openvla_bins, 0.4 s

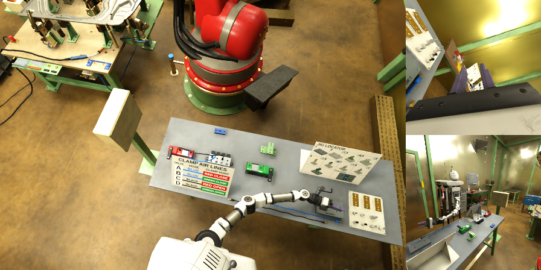R 843 454 1305, 91 32 -26, -12 -38 -92, 30. Base. Camera 1615, -2 -40 -92

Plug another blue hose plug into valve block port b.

125 115 139 56 79 112 70 128 128 128
